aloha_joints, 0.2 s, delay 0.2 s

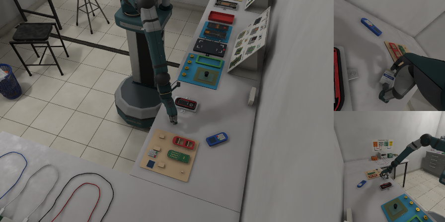R joints -38 65 76 1 3, 596 438 796, 0 3 -100, 81 59 1, 29, tips 16 17 108, 16 77 108, 6 44 70. Torso joints 661. Base. Camera 1319 642 1863, -57 -19 -80, -32 95 1
[-0.661, 1.131, 1.333, 0.017, 0.044, 0.30, 0.016, 0.017, 0.108, 0.016, 0.077, 0.108, 0.006, 0.044, 0.070, 0.661, 0.000, 0.000, 0.000]

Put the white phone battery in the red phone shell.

[-0.691, 0.975, 1.491, 0.019, 0.048, 0.14, 0.016, 0.020, 0.107, 0.016, 0.074, 0.107, 0.006, 0.045, 0.066, 0.661, 0.000, 0.000, 0.000]
